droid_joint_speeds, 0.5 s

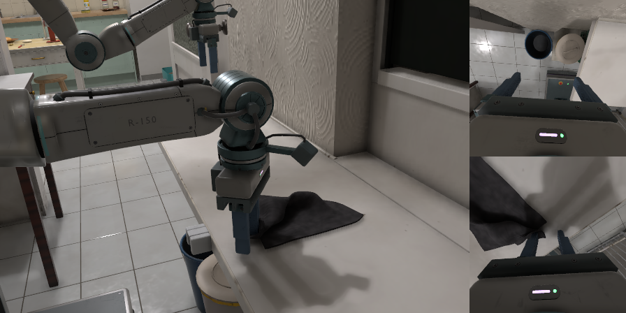R joints -1 35 90 35 -90 37, 449 -485 830, 0 0 -100, -60 -80 0, 40. L joints 25 0 89 0 -114 0, 599 239 952, 0 0 -100, 0 -100 0, 110. Torso joints 895. Camera 276 -995 1185, 28 88 -39, 94 -32 -6

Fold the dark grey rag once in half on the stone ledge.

[0.00, 0.05, 0.11, 0.04, -0.08, -0.06, 0.61, 0.00, 0.00, 0.00, 0.00, 0.00, 0.00, 0.00, 0.000]
